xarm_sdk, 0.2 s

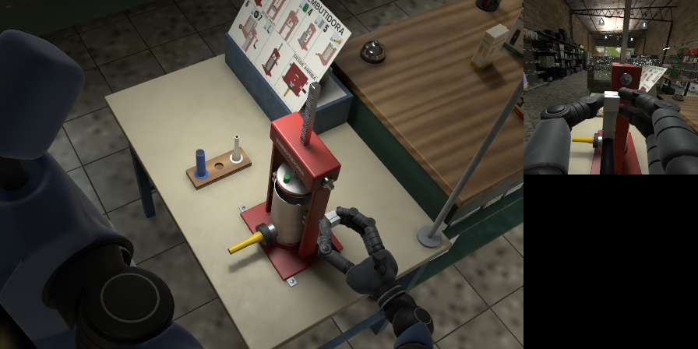R 553 -255 360, 17 99 -2, 99 -17 0, 19, tips 0 -20 176, 15 21 178, -15 21 178. Base. Camera 0 -582 1387, 41 41 -81, 76 -64 5
arm.set_servo_cartesian([552.5, -255.0, 360.1, 170.0, -88.7, 90.5])
arm.set_gripper_position(107)
arm.move_thumb(0.0, -20.3, 175.8)
arm.move_index(15.2, 21.3, 177.5)
arm.move_middle(-15.2, 21.3, 177.8)
base.move(0.0, 0.0, 0.0)

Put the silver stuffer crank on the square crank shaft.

arm.set_servo_cartesian([549.2, -254.5, 362.0, 266.8, -89.8, -6.1])
arm.set_gripper_position(25)
arm.move_thumb(0.0, 8.4, 161.6)
arm.move_index(15.2, -1.2, 168.9)
arm.move_middle(-15.2, -2.2, 168.1)
